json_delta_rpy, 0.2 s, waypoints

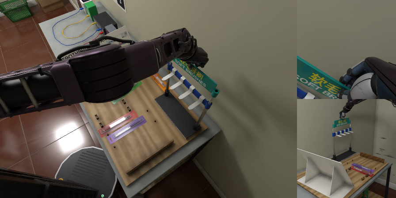R 477 -611 402, 4 0 -100, 69 -72 3, 0, tips 14 32 105, 23 42 105, 6 46 105, -8 36 47, -18 35 43. Base. Camera 14 -584 893, 49 17 -86, 27 -96 -4

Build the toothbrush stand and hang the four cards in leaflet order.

{"arm": {"position": {"x": 0.4, "y": -0.7, "z": 0.2}, "rotation": {"roll": -1.0, "pitch": -0.2, "yaw": -2.5}, "thumb": {"thumb_x": 1.5, "thumb_y": 20.2, "thumb_z": -8.1}, "index": {"index_x": -6.0, "index_y": -11.3, "index_z": -5.5}, "middle": {"middle_x": -0.9, "middle_y": -7.1, "middle_z": -3.8}, "ring": {"ring_x": -0.1, "ring_y": -0.3, "ring_z": 0.2}, "little": {"little_x": 0.4, "little_y": -0.5, "little_z": 0.4}}, "base": {"forward": -0.1, "left": 0.0, "turn_left": 0.0}}
